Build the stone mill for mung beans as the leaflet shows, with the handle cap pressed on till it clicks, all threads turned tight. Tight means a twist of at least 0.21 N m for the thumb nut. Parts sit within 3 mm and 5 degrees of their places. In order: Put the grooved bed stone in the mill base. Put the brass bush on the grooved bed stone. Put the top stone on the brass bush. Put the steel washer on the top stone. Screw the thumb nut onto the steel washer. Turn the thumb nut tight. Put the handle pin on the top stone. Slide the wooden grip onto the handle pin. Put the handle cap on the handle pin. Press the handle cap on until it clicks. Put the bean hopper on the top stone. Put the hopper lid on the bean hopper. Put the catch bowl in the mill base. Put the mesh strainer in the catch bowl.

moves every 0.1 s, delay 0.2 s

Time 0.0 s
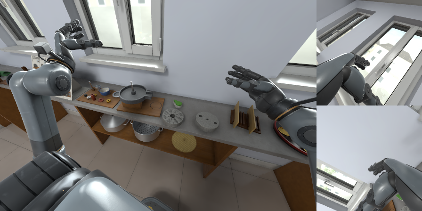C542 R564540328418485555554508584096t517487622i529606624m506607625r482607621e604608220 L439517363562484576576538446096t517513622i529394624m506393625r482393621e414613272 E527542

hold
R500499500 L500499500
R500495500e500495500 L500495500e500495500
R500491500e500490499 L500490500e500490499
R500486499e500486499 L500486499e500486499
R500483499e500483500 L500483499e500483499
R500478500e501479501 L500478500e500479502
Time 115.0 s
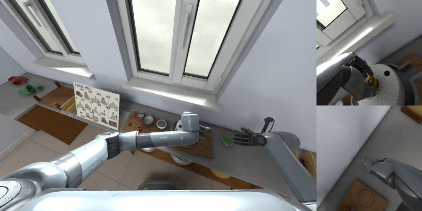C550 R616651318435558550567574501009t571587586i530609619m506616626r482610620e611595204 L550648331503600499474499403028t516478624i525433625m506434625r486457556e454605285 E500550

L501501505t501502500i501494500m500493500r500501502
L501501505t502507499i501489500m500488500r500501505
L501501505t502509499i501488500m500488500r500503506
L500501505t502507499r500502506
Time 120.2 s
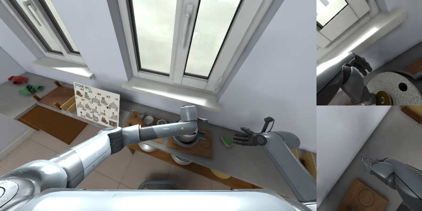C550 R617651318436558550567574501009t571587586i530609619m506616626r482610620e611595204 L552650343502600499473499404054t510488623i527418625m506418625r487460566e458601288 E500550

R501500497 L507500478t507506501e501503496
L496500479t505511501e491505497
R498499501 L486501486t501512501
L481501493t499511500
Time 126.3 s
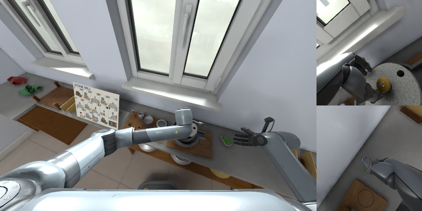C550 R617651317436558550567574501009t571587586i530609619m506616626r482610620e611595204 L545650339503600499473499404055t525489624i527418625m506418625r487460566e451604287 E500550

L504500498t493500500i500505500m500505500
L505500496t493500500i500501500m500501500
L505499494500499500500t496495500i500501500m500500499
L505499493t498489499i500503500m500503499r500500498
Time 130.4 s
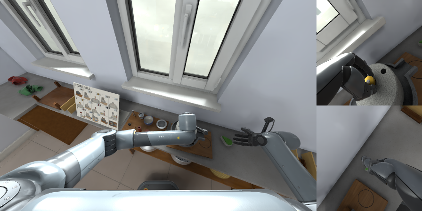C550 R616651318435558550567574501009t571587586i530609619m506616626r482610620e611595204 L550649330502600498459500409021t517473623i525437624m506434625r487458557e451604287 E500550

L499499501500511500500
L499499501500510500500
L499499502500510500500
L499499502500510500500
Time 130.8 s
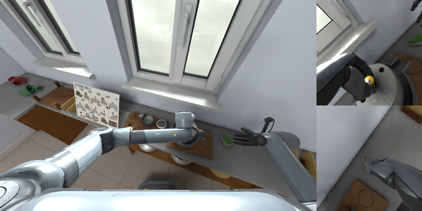C550 R616651318435558550567574501009t571587586i530609619m506616626r482610620e611595204 L550649330502600498445500417021t517473623i525438624m506434625r486457556e447602288 E500550

L500499502500510500500
L500499502500510500500
L500499502500510500500e494491508
L500499502500510499500
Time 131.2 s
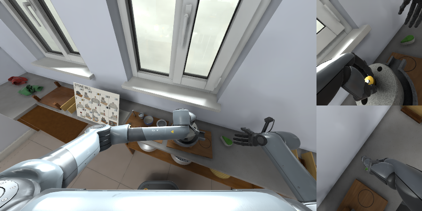C550 R616651318435558550567574501009t571587586i530609619m506616626r482610620e611595204 L550649330502600498433499426021t517474623i525438624m506435625r486457556e445600291 E500550

L500499502500511499500
L500499503500511500500
L500499503500510500500
L500498503500510500500
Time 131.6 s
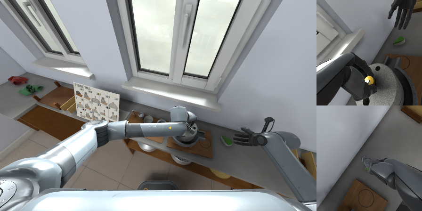C550 R616651318435558550567574501009t571587586i530609619m506616626r482610620e611595204 L550649330502600497422500438021t517474623i525438624m506435625r486457556e443597293 E500550

L500498503500510500500
L500499503500510500500
L500498503500511499500
L501498503500511499500
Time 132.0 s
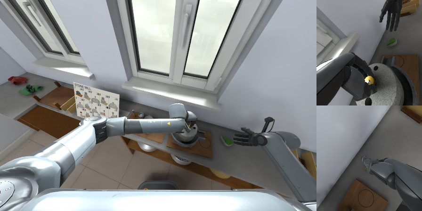C550 R616651318435558550567574501009t571587586i530609619m506616626r482610620e611595204 L550649330501600497413499450021t518474623i525438624m506435624r486457556e442594296 E500550

L501498503501510500500
L501498503501510500500
L501498503500510500500
L501498503500510499500
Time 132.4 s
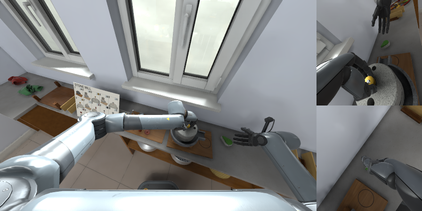C550 R617651318435558550567574501009t571587586i530609619m506616626r482610620e611595204 L550649330500600497407499464021t518474623i525438624m506435624r486457556e442590298 E500550

L501498503500511499500
L502498503500511500500t503456478i498519492m500522489
L502498503500511500500
L502498503500511499500e505488506
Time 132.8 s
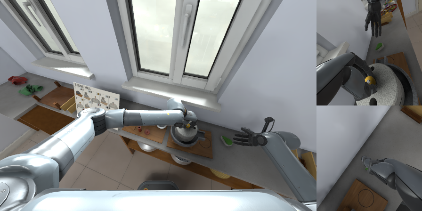C550 R617651318435558550567574501009t571587586i530609619m506616626r482610620e611595204 L550649330500600497402499479021t519474623i525438624m506435624r486457556e442587300 E500550

L502498503500510499500
L502498503501510500500
L503498503501510500500
L503498503500508499500
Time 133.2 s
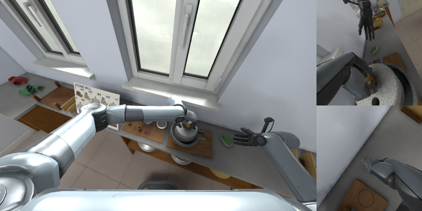C550 R617651318436558550567574501009t571587586i530609619m506616626r482610620e611595204 L550650330499600496400499495021t518474623i525438624m506435624r486457556e444583303 E500550

L503498503500506499500
L503498503500504500500
L503498503500504500500t501456478
L503498503500504499500
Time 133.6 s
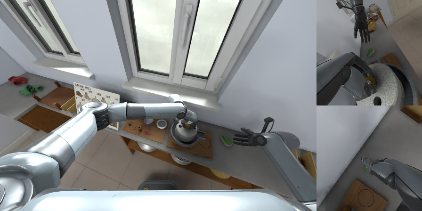C550 R617651318436558550567574501009t571587586i530609619m506616626r482610620e611595204 L550650330499600497400499505021t519474623i525438624m506435624r486457556e446582303 E500550

L503498503500504499500
L503498503501504499500
L503498503501504500500
L503498503500504500500
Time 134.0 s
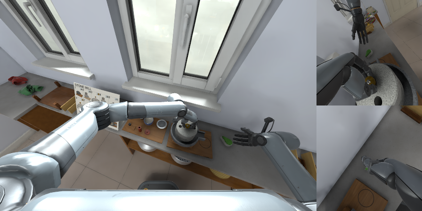C550 R617651318436558550567574501009t571587586i530609619m506616626r482610620e611595205 L550650330499600496400499510021t518474623i525438624m506435624r486457556e447581304 E500550

L503498503500504499500
L503498503500504499500
L504498503500504500500
L504498503500504500500
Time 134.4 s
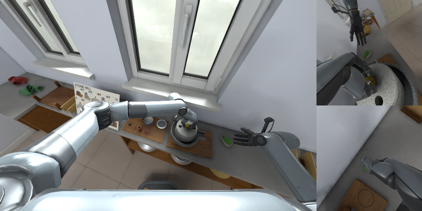C550 R617651318436558550567574501009t571587586i530609619m506616626r482610620e611595204 L550650330499600497401499515021t518474623i525438624m506435624r486457556e447581304 E500550

L504498503500504499500
L501501501500499500500
hold
hold
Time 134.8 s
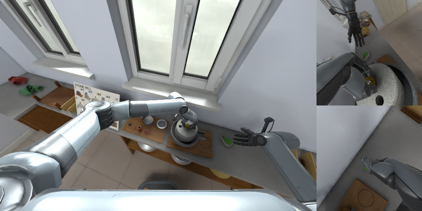C550 R617651318436558550567574501009t571587586i530609619m506616626r482610620e611595204 L550650330498600496402499519021t518474623i525438624m506435624r486457556e449581304 E500550

hold
hold
L502500501500505500500
L502500501500509500500
L501500501500510500500
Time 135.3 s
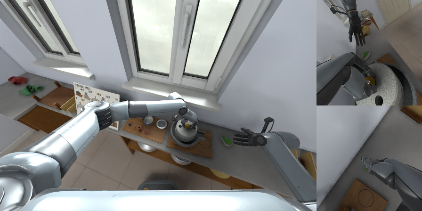C550 R617651318435558550567574501009t571587586i530609619m506616626r482610620e611595204 L549650330498600496401499517021t517474623i525438624m506435624r486457556e448581304 E500550

L501500500500510500500
L502500500500511500500
L502500500500510500500
L502500500500506500500
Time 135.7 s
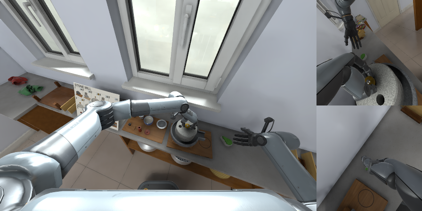C550 R616651318435558550567574501009t571587586i530609619m506616626r482610620e611595204 L549650330498600497404499529021t517474623i525438624m506435625r486457556e450581304 E500550

hold
hold
L502500500499506500500
L502500500499510500500
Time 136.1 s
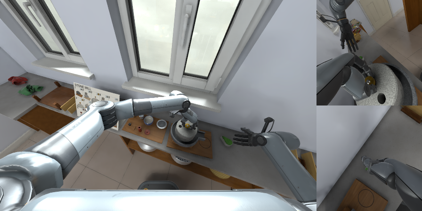C550 R617651318435558550567574501009t571587586i530609619m506616626r482610620e611595204 L549650330497600497407499537021t517474623i525438624m506435625r486457556e453581304 E500550

L502501500500511500500
L502501499500511500500
L502500499500512500500
L502501499500511500500
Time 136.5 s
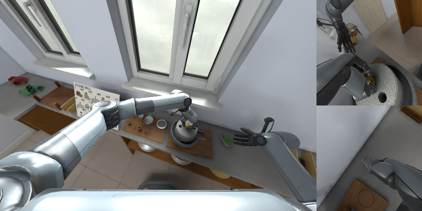C550 R617651318436558550567574501009t571587586i530609619m506616626r482610620e611595204 L549650330497600497411499546021t518474623i525438624m506435624r486457556e456580304 E500550

L502501499500507500500t500457478
hold
hold
hold
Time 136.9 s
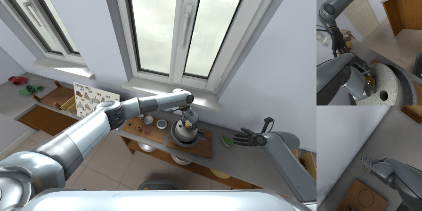C550 R617651318436558550567574501009t571587586i530609619m506616626r482610620e611595204 L549650330497600498418499557021t518474623i525438624m506435624r486457556e460580303 E500550

hold
L502500499500505500500
L502500499500508500500
L502501499500508500500
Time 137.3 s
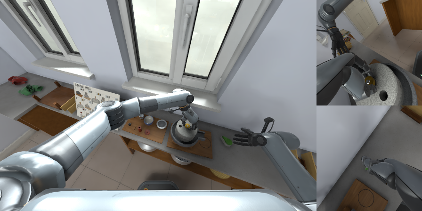C550 R617651318436558550567574501009t571587586i530609619m506616626r482610620e611595204 L549650330497600498418499557021t516474623i525438624m506434625r486457556e460580303 E500550

L502500499500508500500
hold
hold
hold
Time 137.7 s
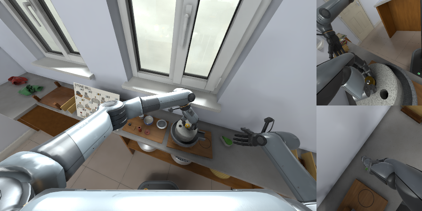C550 R617651318436558550567574501009t571587586i530609619m506616626r482610620e611595204 L549650330497600498424499565021t517474623i525438624m506434625r486457556e463579303 E500550

L502501498500505500500
L502501498499509500500
L502501498499510501500
L502501498500509501500
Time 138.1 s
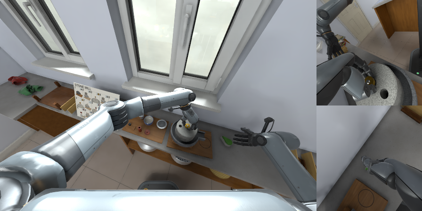C550 R617651318436558550567574501009t571587586i530609619m506616626r482610620e611595204 L549650330497600498426499567021t516474623i525438624m506434625r486457556e464579303 E500550

L501500500500499500500
hold
hold
hold
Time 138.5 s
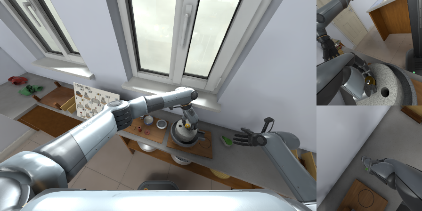C550 R616651318435558550567574501009t571587586i530609619m506616626r482610620e611595204 L548650330496600498430499571021t517473623i525438624m506434625r486457556e466579302 E500550

hold
L501500499500507500500
L500500499500512500500
L501500499500509500500
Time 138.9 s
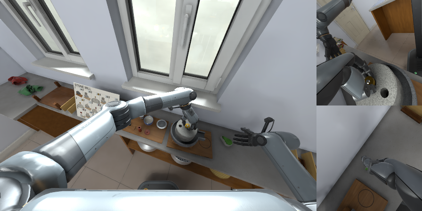C550 R617651318435558550567574501009t571587586i530609619m506616626r482610620e611595204 L548650330497600498429499570021t516473623i525438624m506434625r486457556e466579302 E500550

L500500500500499500500
hold
hold
hold
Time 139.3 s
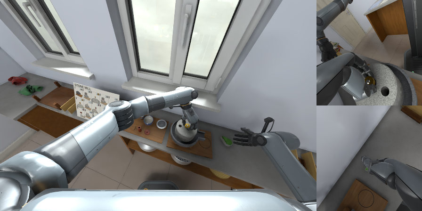C550 R616651318435558550567574501009t571587586i530609619m506616626r482610620e611595204 L548650330497600498434499575021t517473623i525438624m506434625r486457556e467579302 E500550

hold
Lt501460483i499517494m500522490
L501499500t500481495i500508498m500511497
Lt500501500i500499500m500501500
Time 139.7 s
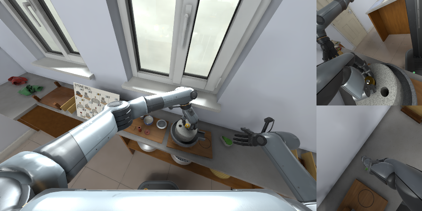C550 R616651318435558550567574501009t571587586i530609619m506616626r482610620e611595204 L548650330497600498433499574021t516473623i525438624m506434625r486457556e467579302 E500550

Lm500499500
Lt499501499i500499499m500498499
L500500500500501500500t499501499i500498499m500498499
Lt499502500i500497500m500496500
